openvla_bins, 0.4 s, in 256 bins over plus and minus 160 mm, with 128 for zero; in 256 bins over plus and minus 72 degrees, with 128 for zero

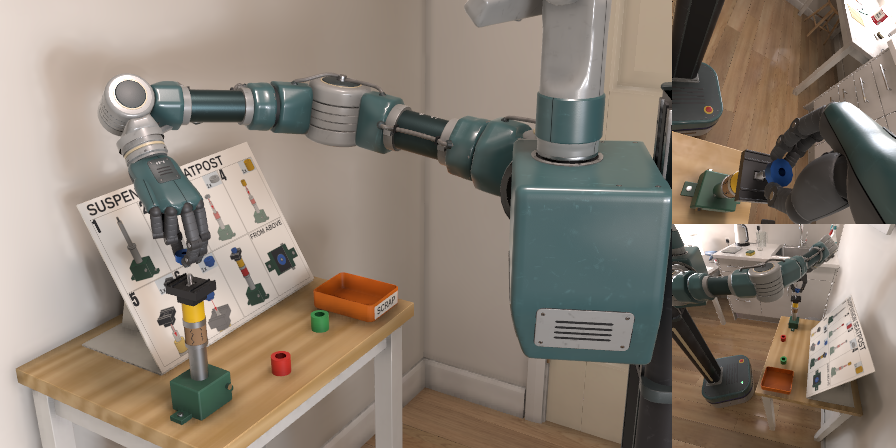R -212 39 1199, 2 93 37, 63 27 -73, 20, tips 15 28 124, 24 63 125, 6 64 125, -11 43 56, -22 41 51. Base. Camera 1469, -3 -93 -36

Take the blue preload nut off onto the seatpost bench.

119 124 133 129 151 137 15 128 128 128 128 128 128 128 128 128 128 128 128 128 128 128 128 128 128
